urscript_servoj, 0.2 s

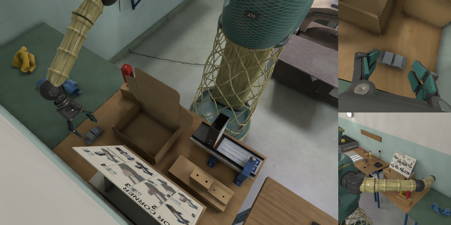R joints 83 48 66 55 -45 -63 -96, 881 -469 82, 2 47 -88, 100 -5 0, 84. Torso joints 826. Base. Camera 1102 125 988, -46 -27 -84, -51 86 0
servoj([1.4469, 0.8317, 1.1546, 0.9657, -0.7842, -1.0977, -1.6755])
rq_move(63)
set_torso([0.826])
set_base([0.000, 0.000, 0.0000])

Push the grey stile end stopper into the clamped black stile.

servoj([1.4260, 0.8216, 1.1535, 0.9488, -0.7743, -1.0863, -1.6914])
set_base([0.000, 0.000, 0.0003])
